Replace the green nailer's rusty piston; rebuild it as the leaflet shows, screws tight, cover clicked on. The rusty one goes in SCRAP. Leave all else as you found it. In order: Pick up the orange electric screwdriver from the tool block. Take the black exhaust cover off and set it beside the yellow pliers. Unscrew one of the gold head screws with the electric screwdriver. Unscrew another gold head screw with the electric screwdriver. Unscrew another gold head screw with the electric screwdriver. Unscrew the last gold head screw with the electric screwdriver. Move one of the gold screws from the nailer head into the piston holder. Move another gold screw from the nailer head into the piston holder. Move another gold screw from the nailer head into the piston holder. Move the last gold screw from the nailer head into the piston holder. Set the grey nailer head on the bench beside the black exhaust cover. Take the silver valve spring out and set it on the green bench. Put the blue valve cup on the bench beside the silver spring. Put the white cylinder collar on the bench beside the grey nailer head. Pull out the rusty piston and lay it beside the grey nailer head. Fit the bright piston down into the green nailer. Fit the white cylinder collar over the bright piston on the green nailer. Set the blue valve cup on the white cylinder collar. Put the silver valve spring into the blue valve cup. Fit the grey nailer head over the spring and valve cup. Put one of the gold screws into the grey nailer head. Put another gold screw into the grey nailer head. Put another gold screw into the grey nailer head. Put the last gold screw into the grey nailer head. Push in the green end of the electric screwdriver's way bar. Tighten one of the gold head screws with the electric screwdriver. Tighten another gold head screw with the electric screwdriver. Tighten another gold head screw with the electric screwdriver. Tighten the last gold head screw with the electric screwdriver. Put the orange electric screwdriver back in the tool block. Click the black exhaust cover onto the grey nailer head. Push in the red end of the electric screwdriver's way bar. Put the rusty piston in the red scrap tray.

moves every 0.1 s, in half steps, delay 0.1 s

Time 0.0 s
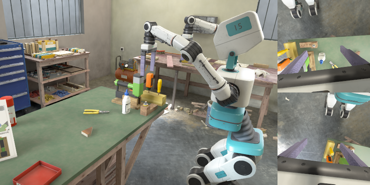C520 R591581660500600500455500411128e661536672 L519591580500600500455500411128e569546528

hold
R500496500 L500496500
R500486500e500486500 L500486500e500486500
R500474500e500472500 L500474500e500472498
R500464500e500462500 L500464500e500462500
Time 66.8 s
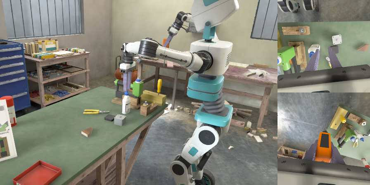C520 R553570687460591514468500405042e642524719 L489620592499600500459500409034e515544521

L531442581500506498500e497462569
L535462590500508498500e496472580
L539482597502508500500e497482585
L540496599502508500500
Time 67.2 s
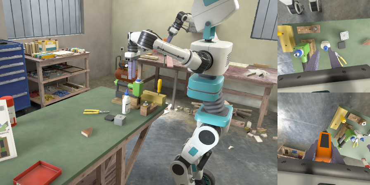C520 R553570687460591514468500405042e642524719 L496608610500600499455499411034e513536537

L540500599502508500500
L537502596502508501500
L529510571500506502500
L517516543
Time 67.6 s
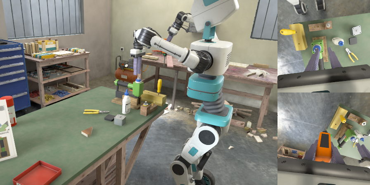C520 R553570687460591514468500405042e642524719 L505607631500600500449500414034e514535557

L507512519502502500500
hold
hold
hold
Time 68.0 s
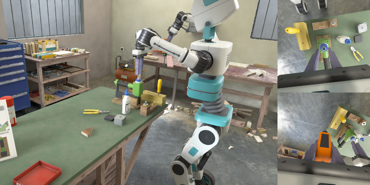C520 R553570687460591513468500405042e642524719 L507609637500600500448500415034e515537563

L500516500
L500532500
L500538498e497510503
L500532498
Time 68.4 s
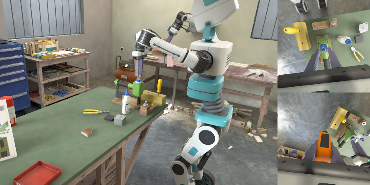C520 R553570687460591513468500405042e642524719 L507613637500600500448500415034e514538563

L500520500
hold
L500500500
L502498500500500500496
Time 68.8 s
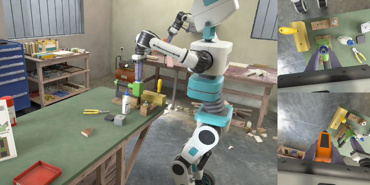C520 R553570687460591513468500405042e642524719 L507618637500600500448500415034e514539563

hold
L500500500
hold
L500500500500500500496
hold
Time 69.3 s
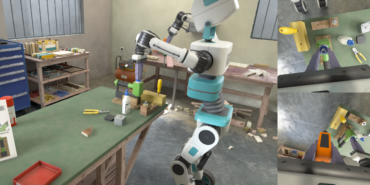C520 R553570687460591513468500405042e642524719 L507618637500600500448500415026e514539563

L500500500500500500496
hold
L500500500500500500496
hold
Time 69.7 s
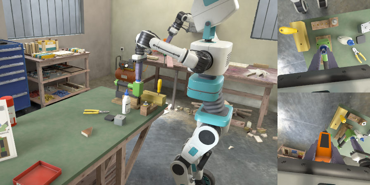C520 R553570687460591513468500405042e642524719 L507618637500600500448500415018e514539563

L500500500500500500496
hold
L500500500500500500496
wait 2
L500480498
L500460494
L503452470
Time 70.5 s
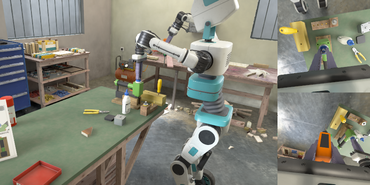C520 R553570687460591513468500405042e642524719 L507616637500600500448500415017e514539563

L506462443
L509494421
L509530415
L507560422e492518430
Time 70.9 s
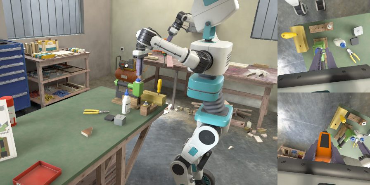C520 R553570687460591513468500405042e642524719 L508609626499600500448500415017e513535551

L505576431e493524442
L506582436e493532448
L506582436e495536450
L506582436e499534447
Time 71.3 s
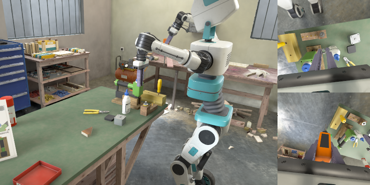C520 R553570687460591513468500405042e642524719 L510625610500600500448500415017e512541537

L506582436
L506580436
L506580436
L505582437
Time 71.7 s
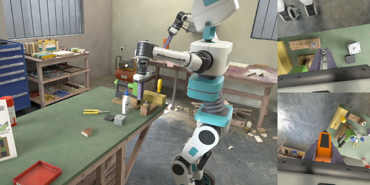C520 R553570687460591513468500405042e642524719 L511645594500600500448500415017e512552523

L506582441
L505576455e507548469
L504566474
L499548490
